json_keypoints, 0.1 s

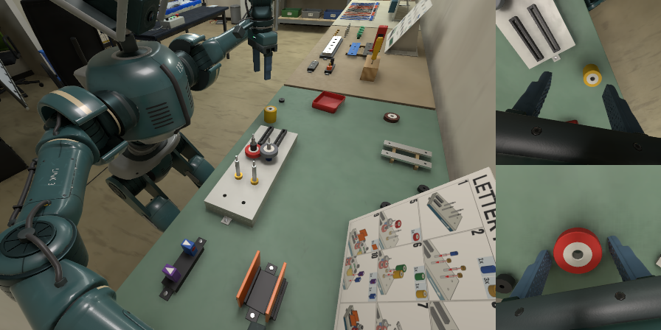R 578 -455 16, -1 -1 -100, 86 51 -1, 74. L 285 264 244, 0 0 -100, -77 64 0, 67. Base. Camera 585 -420 542, -34 63 -70, 90 44 -5
{"right": {"points": [578.8, -453.4, 136.2, 537.5, -478.2, 16.8, 618.4, -430.8, 15.7]}, "left": {"points": [284.3, 264.3, 363.6, 251.2, 292.2, 243.6, 317.9, 236.8, 243.6]}, "base": [0.0, 0.0, 0.000]}

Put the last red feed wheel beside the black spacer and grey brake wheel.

{"right": {"points": [577.3, -454.9, 136.2, 554.0, -468.9, 16.3, 600.4, -441.7, 16.2]}, "left": {"points": [284.1, 264.5, 363.7, 250.9, 292.3, 243.6, 317.6, 236.9, 243.7]}, "base": [0.2, 0.0, 0.000]}
